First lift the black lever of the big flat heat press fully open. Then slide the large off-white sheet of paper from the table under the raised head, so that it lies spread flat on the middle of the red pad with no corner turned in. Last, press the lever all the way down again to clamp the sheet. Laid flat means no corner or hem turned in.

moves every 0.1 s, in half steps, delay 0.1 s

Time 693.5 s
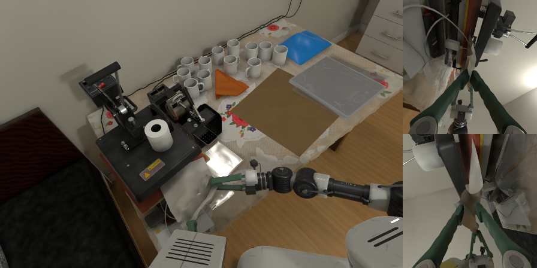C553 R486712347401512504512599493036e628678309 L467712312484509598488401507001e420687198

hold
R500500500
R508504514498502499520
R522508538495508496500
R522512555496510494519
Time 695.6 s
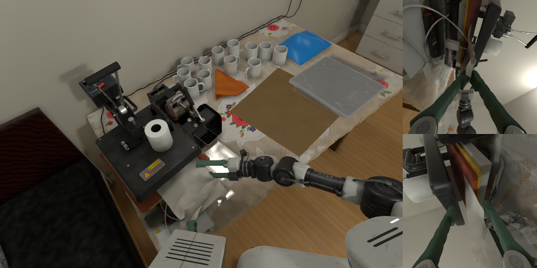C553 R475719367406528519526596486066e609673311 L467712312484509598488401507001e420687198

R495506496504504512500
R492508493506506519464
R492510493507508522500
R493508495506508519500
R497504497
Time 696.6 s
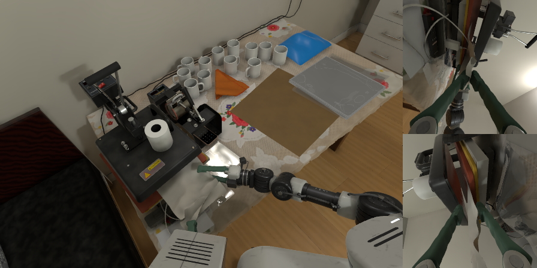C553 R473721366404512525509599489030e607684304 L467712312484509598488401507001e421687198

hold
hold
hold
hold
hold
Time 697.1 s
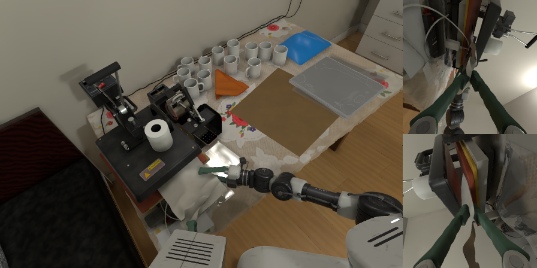C553 R473721366404512525509599489001e607684304 L467712312484509598488401507001e421687198

hold
hold
hold
hold
hold
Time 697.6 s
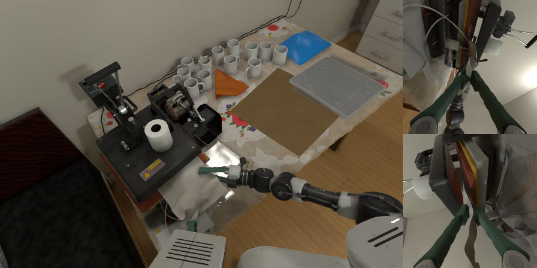C553 R473721366404512525509599489001e607684304 L467712312484509598488401507001e421687198

R498496499 L505500493500508500500
R496492499 L510500485499516502500
R494490498 L512502481501518503500
R495492496 L512502481501518503500
R499492497 L513502482501520503500
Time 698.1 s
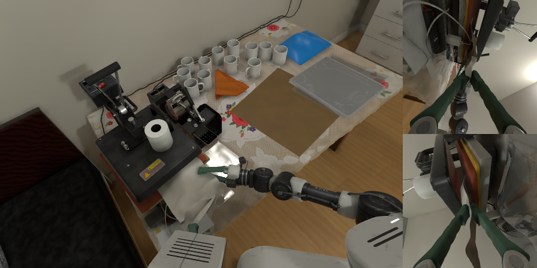C553 R472719365404512525509599489001e607683305 L469712309495508600490401508001e412680200

R500492500 L513502482501520503500
R498490499 L511502483502520501500
R496490499 L511500483502518501500
L508500490
L504500495500504500500
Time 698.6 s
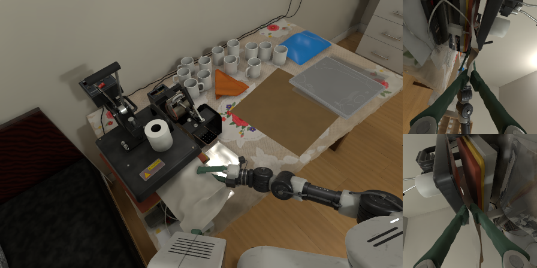C553 R471717364404512525509599489001e608683305 L472713305511507599493401508001e403672206

hold
hold
hold
hold
R500500500
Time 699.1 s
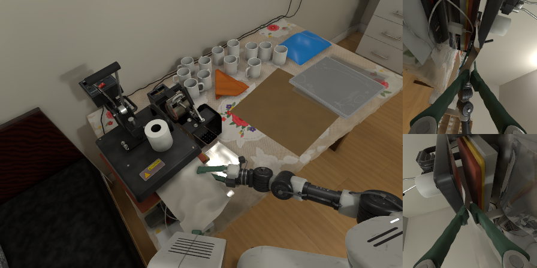C553 R472717365404512525509599489001e608683305 L472713305512507599492401508001e402671206

hold
hold
hold
hold
hold
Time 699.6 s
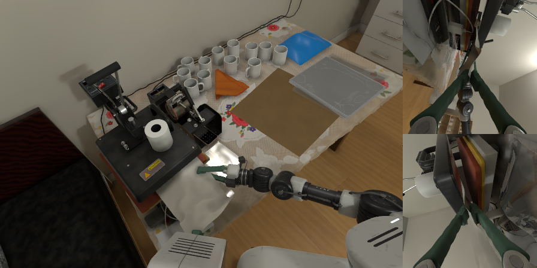C553 R472717364404512525509599489001e608683305 L472713305511507599492401508001e402671206

hold
hold
hold
hold
hold
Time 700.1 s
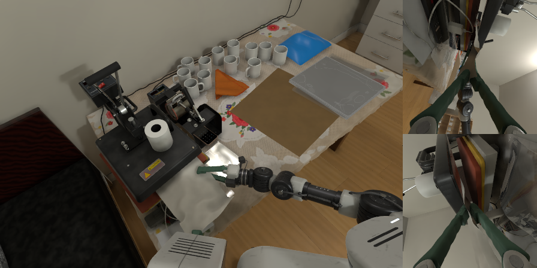C553 R472717364404512525509599489001e608683305 L472713305511507599492401508001e402671206

hold
hold
hold
hold
hold
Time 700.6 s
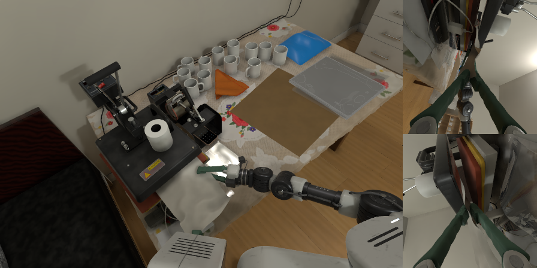C553 R472717364404512525509599489001e608683305 L472713305511507599492401508001e402671206

hold
hold
hold
hold
hold
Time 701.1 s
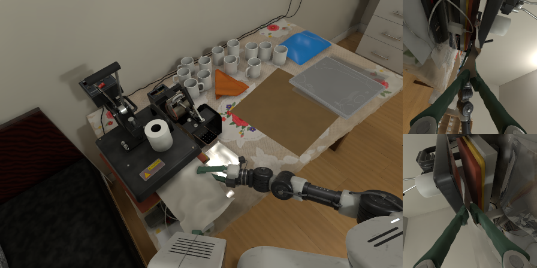C553 R472717364404512525509599489001e608683305 L472713305511507599492401508001e402671206

hold
hold
hold
hold
hold
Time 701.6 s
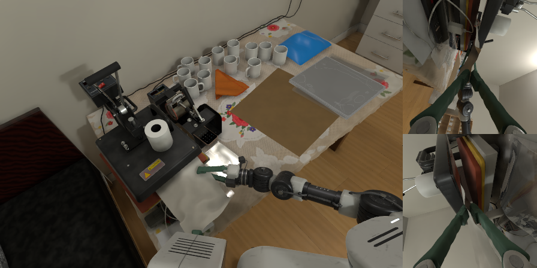C553 R472717364404512525509599489001e608683305 L472713305512507599492401508001e402671206

hold
hold
hold
hold
hold
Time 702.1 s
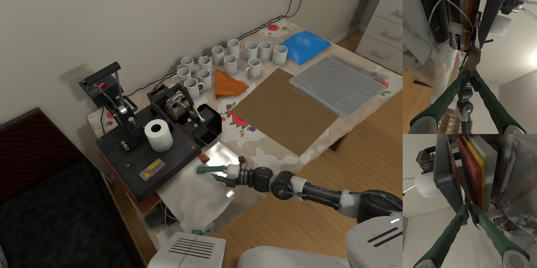C553 R472717364404512525509599489001e608683305 L472713305511507599492401508001e402671206

hold
hold
hold
hold
hold
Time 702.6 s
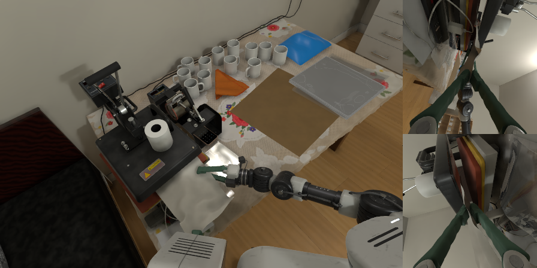C553 R472717364404512525509599489001e608683305 L472713305512507599492401508001e402671206

hold
hold
hold
hold
hold
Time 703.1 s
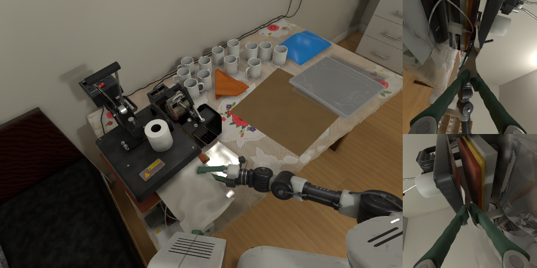C553 R472717364404512525509599489001e608683305 L472713305511507599492401508001e402671206

hold
hold
hold
hold
hold
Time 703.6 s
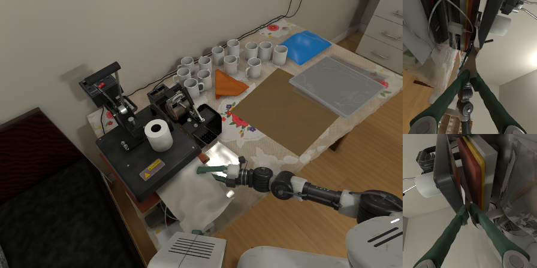C553 R472717364404512525509599489001e608683305 L472713305512507599492401508001e402671206

hold
hold
hold
hold
hold
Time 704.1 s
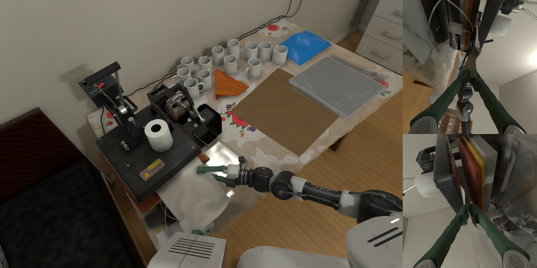C553 R472717364404512525509599489001e608683305 L472713305512507599492401508001e402671206

hold
L497500501500500500535
L493502506500500500540
L483504521500500500540
L471506536498502499540
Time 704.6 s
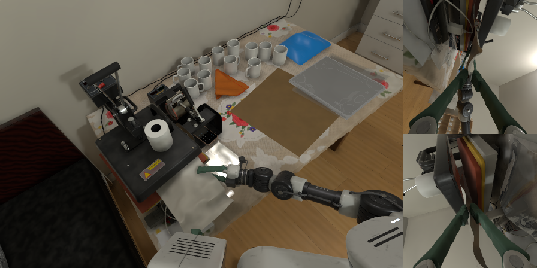C553 R472717365404512525509599489001e608683305 L471713307512507599492401508022e401671208

L465508542496504499530
L465508542496502499513
L467506543499502497500e473488550
L467506543499502497494e475488550
L466506545e476486546
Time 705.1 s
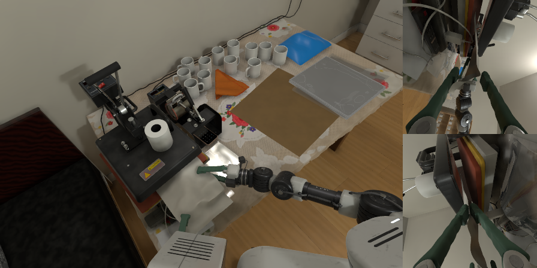C553 R472717365404512525509599489001e608683305 L461715318515508599491401510046e393667221

L467506541
L479502526
hold
hold
L501500498500500500466
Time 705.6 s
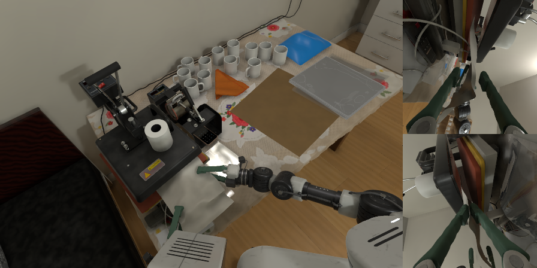C553 R472717365404512525509599489001e608683305 L457716324515509599491401510046e391666226

hold
hold
hold
hold
hold
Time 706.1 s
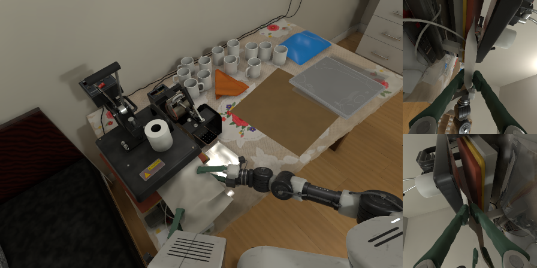C553 R472717365404512525509599489001e608683305 L457716324515509598491401510012e391666226

L500500500500500500494
L500500500500500500494
hold
hold
hold
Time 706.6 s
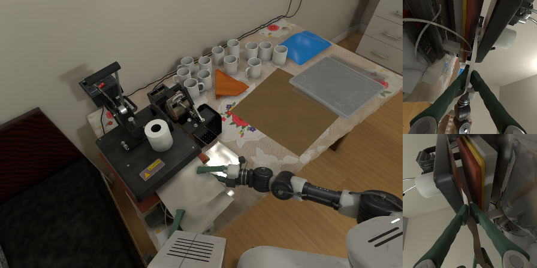C553 R472717365404512525509599489001e608683305 L457716324515509598491401510002e391666226

hold
hold
hold
hold
hold
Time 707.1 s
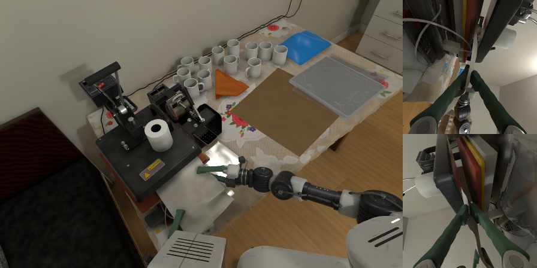C553 R472717365404512525509599489001e608683305 L457716324515509598491401510002e391666226

hold
hold
hold
hold
hold
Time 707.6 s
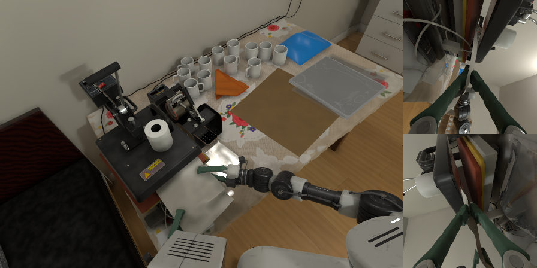C553 R472717365404512525509599489001e608683305 L457716324515509598491401510002e391666226

hold
hold
hold
hold
hold
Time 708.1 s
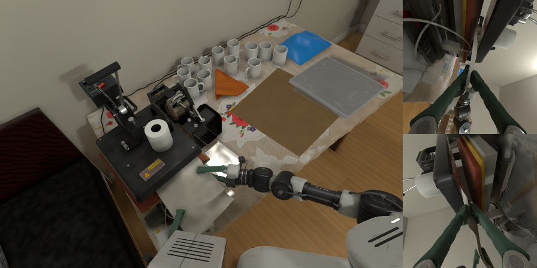C553 R472717365404512525509599489001e608683305 L457716324515509598491401510002e391666226

hold
hold
hold
hold
hold
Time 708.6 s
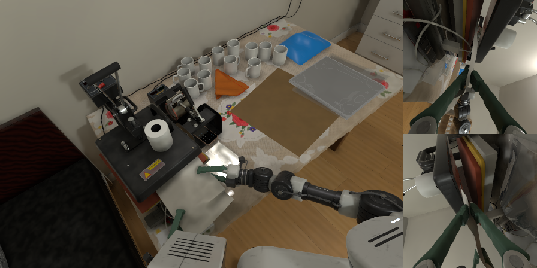C553 R472717365404512525509599489001e608683305 L457716324515509598491401510002e391666226

hold
hold
hold
hold
hold
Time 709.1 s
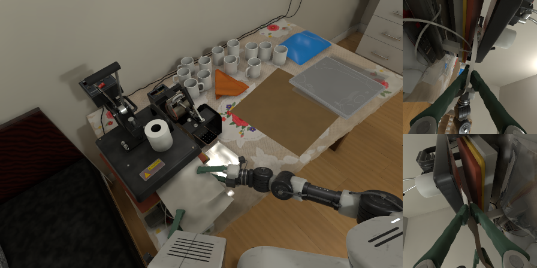C553 R472717365404512525509599489001e608683305 L457716324515509598491401510002e391666226

hold
hold
hold
hold
hold
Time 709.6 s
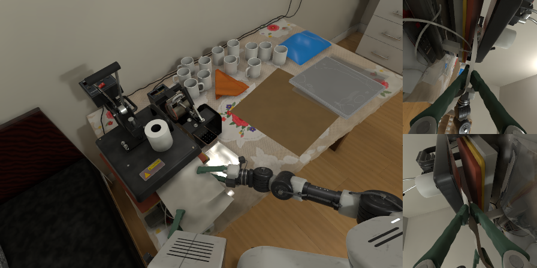C553 R472717365404512525509599489001e608683305 L457716324515509598491401510002e391666226

hold
hold
hold
hold
hold
hold
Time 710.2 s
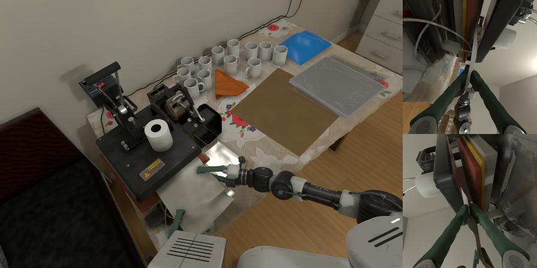C553 R472717365404512525509599489001e608683305 L457716324515509598491401510002e391666226

hold
hold
hold
hold
hold
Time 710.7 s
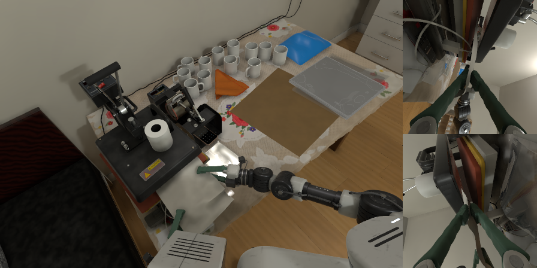C553 R472717365404512525509599489001e608683305 L457716324515509598491401510002e391666226

hold
hold
hold
hold
hold
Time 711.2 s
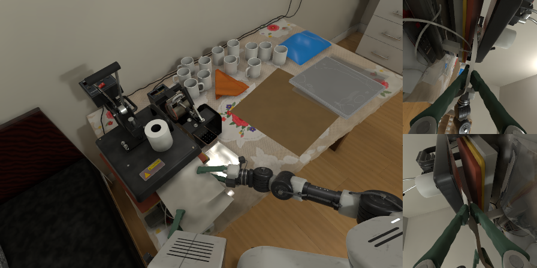C553 R472717365404512525509599489001e608683305 L457716324515509598491401510002e391666226

hold
hold
hold
hold
hold
